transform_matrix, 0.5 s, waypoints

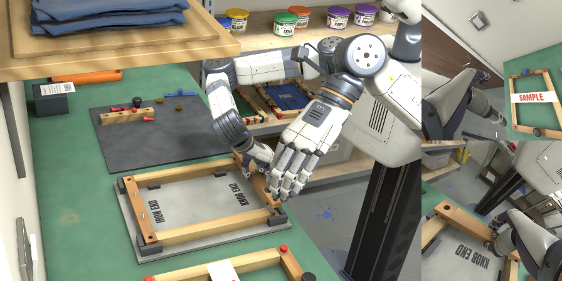R 389 -122 69, 0 -1 -100, -99 17 0, 25, tips 15 24 124, 23 63 125, 6 63 126, -10 42 56, -22 41 51. L 611 254 412, 0 0 -100, -97 -24 0, 96, tips 15 12 123, 21 -106 124, 4 -106 125, -13 -107 122, -28 -104 102. Base. Camera 1096 750 924, -44 -70 -56, -86 50 5
right matrix: -0.168 -0.986 -0.005 0.389 -0.986 0.168 -0.009 -0.122 0.009 0.003 -1.000 0.069; gripper: 0.025; thumb: 0.015 0.024 0.124; index: 0.023 0.063 0.125; middle: 0.006 0.063 0.126; ring: -0.010 0.042 0.056; little: -0.022 0.041 0.051
left matrix: 0.236 -0.972 0.002 0.611 -0.972 -0.236 -0.002 0.254 0.003 -0.001 -1.000 0.412; gripper: 0.096; thumb: 0.015 0.012 0.123; index: 0.021 -0.106 0.124; middle: 0.004 -0.106 0.125; ring: -0.013 -0.107 0.122; little: -0.028 -0.104 0.102
base: 0.000 0.000 0.000

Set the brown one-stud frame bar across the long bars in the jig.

right matrix: -0.170 -0.986 -0.004 0.389 -0.986 0.170 -0.006 -0.122 0.006 0.003 -1.000 0.068; gripper: 0.010; thumb: 0.017 0.045 0.119; index: 0.022 0.053 0.122; middle: 0.006 0.053 0.122; ring: -0.011 0.042 0.056; little: -0.021 0.041 0.050
left matrix: 0.223 -0.975 0.003 0.611 -0.975 -0.223 -0.002 0.255 0.003 -0.002 -1.000 0.412
